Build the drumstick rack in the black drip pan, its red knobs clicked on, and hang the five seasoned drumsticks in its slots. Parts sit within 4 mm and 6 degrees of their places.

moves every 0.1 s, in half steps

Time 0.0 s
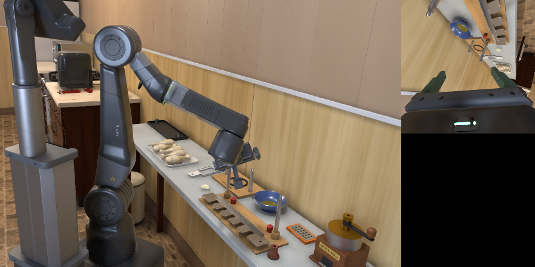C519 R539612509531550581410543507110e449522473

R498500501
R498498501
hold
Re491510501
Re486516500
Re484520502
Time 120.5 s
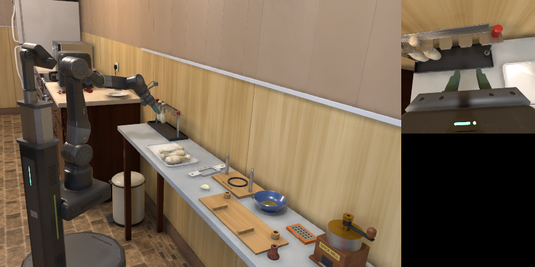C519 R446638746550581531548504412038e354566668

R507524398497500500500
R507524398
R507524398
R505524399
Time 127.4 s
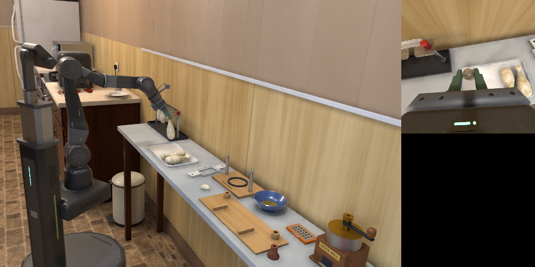C519 R466633709555580523540500408027e350566664

R465500605500496500500
R464500603502496499500
R464500603502494499500
R466500602
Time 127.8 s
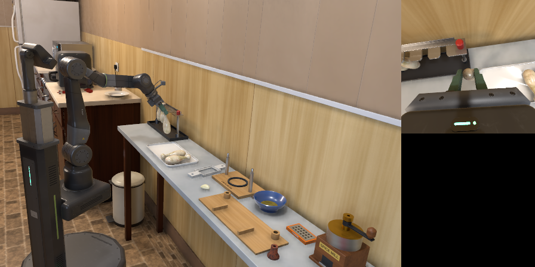C519 R459633732554580525543499409027e353566667

R467500604503496500500
R467500604503496500500
R466498602500496500500
R466498599500494500500
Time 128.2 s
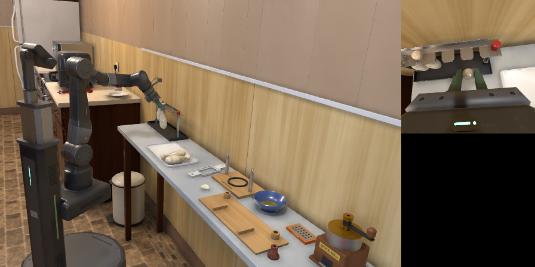C519 R451633756554580526545500410027e358567675

R469500593
R476500572502498499500
R482498550502498499500
R491498524
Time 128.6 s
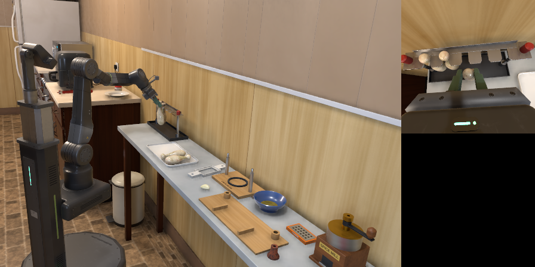C519 R446633772553580528547500412027e361568684

hold
hold
hold
hold
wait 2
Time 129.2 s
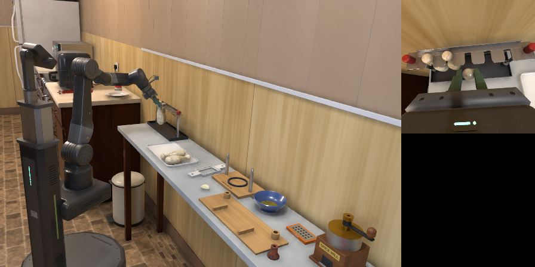C519 R446633773553580528547500412027e361568684

R499496498
R499496496
hold
hold
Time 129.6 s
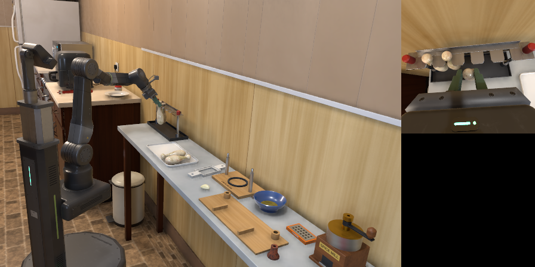C519 R446633773553580528547500412027e361568684

hold
R514502509504500502500
R531506519508500504500
R541506522507500502500
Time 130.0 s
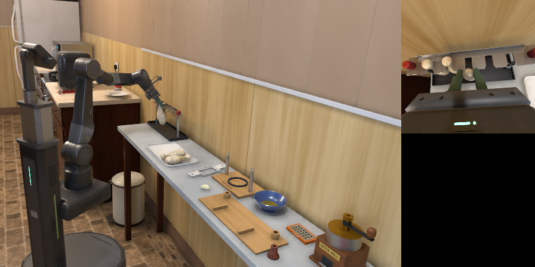C519 R450634776551580531547504412027e363569686

R540502520
R533502518
R525504514500500500511
R515502507
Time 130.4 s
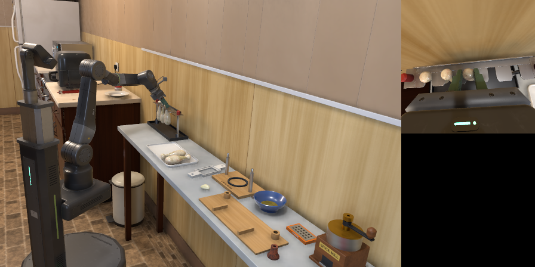C519 R457635780551580532547505412027e368571692

hold
R498498497
hold
hold
hold
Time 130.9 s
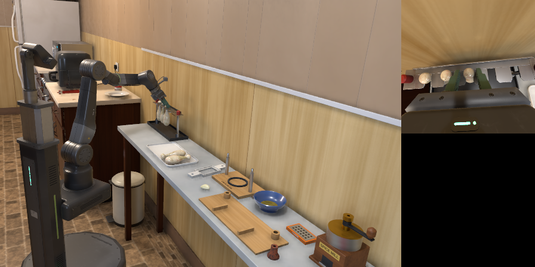C519 R458635780551580532547505412038e368571693

hold
R482484489
R465472476
R459470451
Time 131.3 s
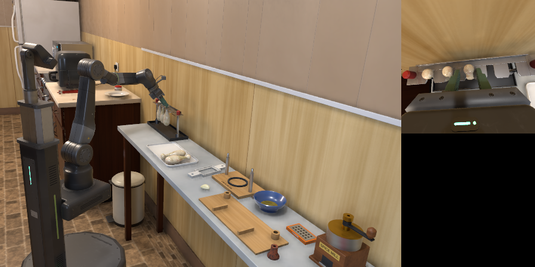C519 R454632777551580532547505412038e366570689

R465482429
R481500410
R495516399
R503524396497498500500
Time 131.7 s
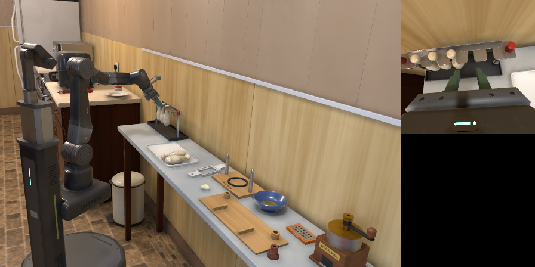C519 R449632759552580532547505412038e358567674

R505524395
R505524395
R503524396
R504524398497500500500
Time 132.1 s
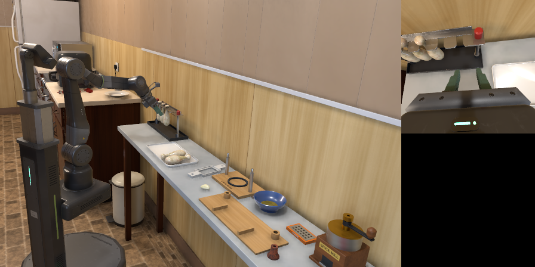C519 R450637735551580532548504412038e350566663

R504522398
R504524398497502500500
R505524395
R506524396497500500500
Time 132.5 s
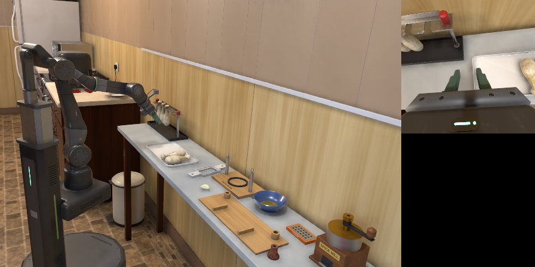C519 R451643712552580531548503412038e341567658

R504524398
R504524398
R506524396
R506524396496500501500
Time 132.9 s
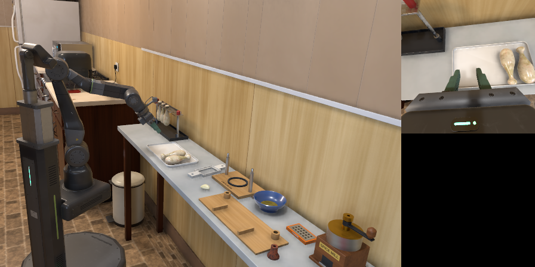C519 R452648689552580531548502412038e336567660

R506524396
R506524396
R506524396
R508528402497500500500
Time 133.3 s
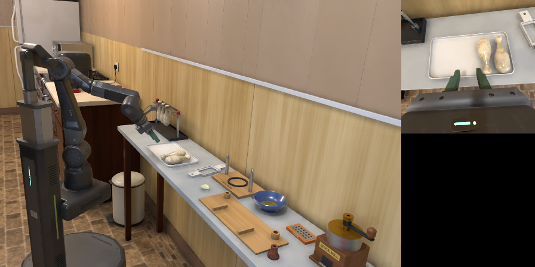C519 R454654666552580530548501412038e341567665

R509530414
R514532445
R516530478
R509518496
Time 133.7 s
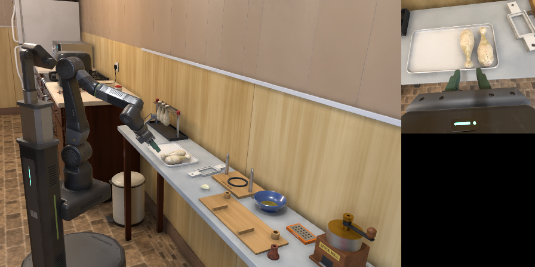C519 R457661653552580529549501413038e351566665

hold
R498500501
hold
hold
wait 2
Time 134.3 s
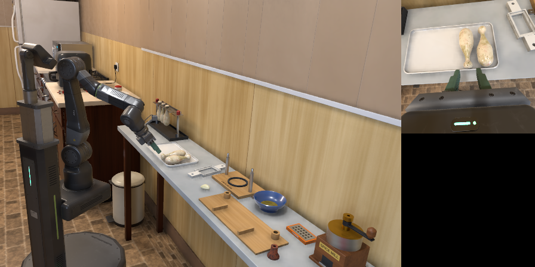C519 R457661653552581529548500413038e351566665

R501500504
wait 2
R498498501
hold
R500502503
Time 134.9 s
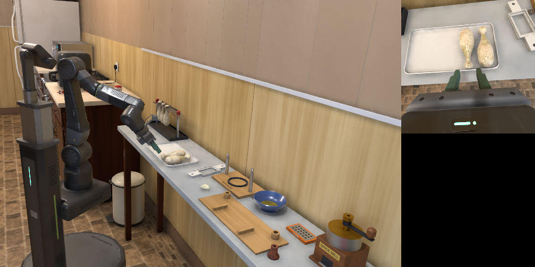C519 R457661653552580529548500413038e351566665

R506512505
R516522508
R520532510
R521534512500500500497
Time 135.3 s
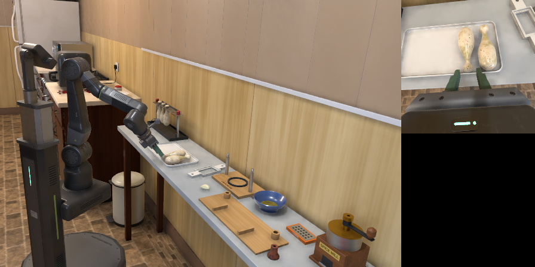C519 R460667655552581529548500413038e357566664

R521530512
R516524508
R506512505
R500502503500500500497
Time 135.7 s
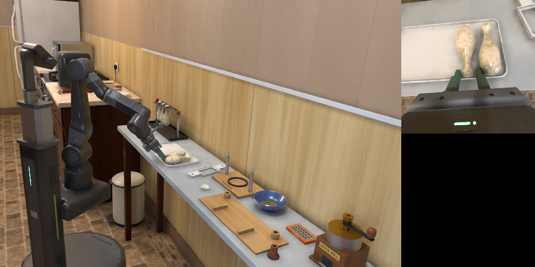C519 R463671656551581529548501413032e363567663

hold
R500498500499500498497
hold
R498498501500500500497
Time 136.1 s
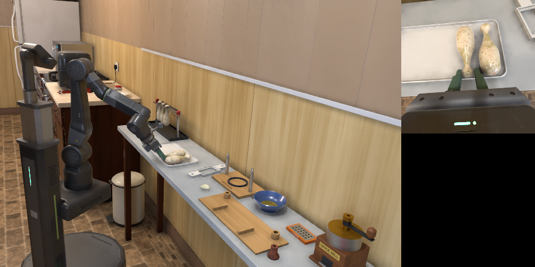C519 R463671656552581529548500413028e363567664

hold
hold
hold
R502478503
R508454507
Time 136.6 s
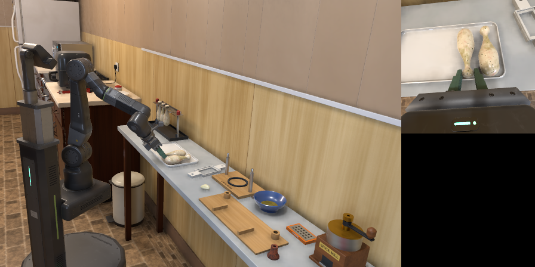C519 R464668657552581529548500413028e362567664

R513436511
R519430513
R530430517
R538436524
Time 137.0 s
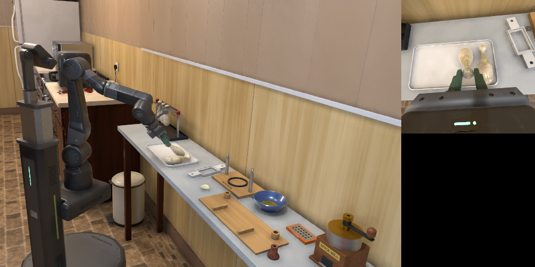C519 R470653660552581529548500412027e357566665

R541438529
R538438532
R523432538
R504430546
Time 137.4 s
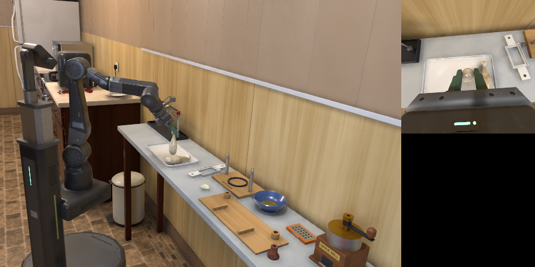C519 R477639668551581529548500412027e358566665

R487446567
R478470585
R474488596
R473496599
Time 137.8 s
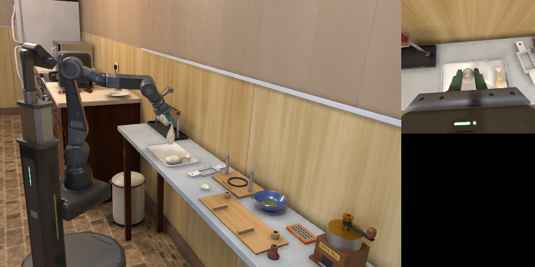C519 R472633686552581528548500412027e351566665

R472498600
R472500600502500499500
R472500597
R472498597
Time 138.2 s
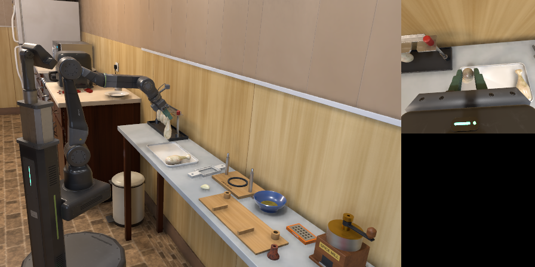C519 R467633706552580528548500412027e349566664

R473498599502500499500
R473500599
R472500597
R472500597
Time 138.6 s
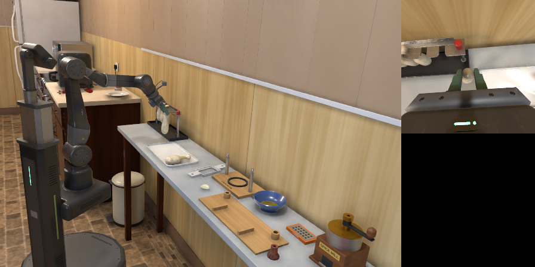C519 R460633731553580528548500412027e352566666

R472498597
R472498597
R473500595502500499500
R475500588
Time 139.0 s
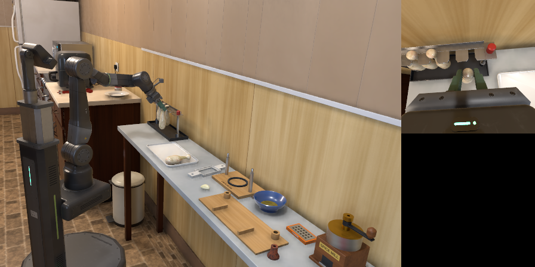C519 R454633752553580528547500412027e358566673

R481498569
R487498547500500500500
R492500523
hold
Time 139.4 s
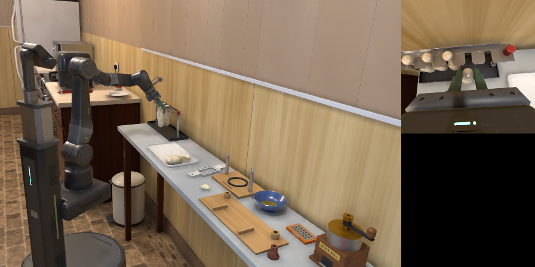C519 R452633761553580528547499412027e360567678

hold
hold
hold
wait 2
R499498496
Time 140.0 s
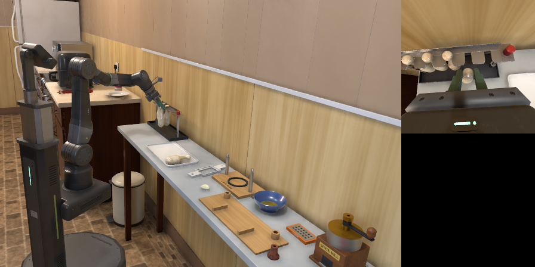C519 R452633761553580528547500412027e360567678

hold
hold
R499498498
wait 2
R518500507496500498500
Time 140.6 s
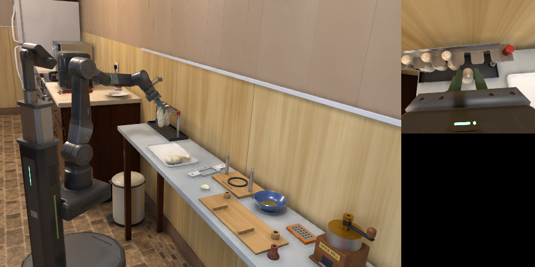C519 R453633761553580528547499412027e360567678

R535502517492500496500
R544502522494500495500
R543500521
R535504517500500500500
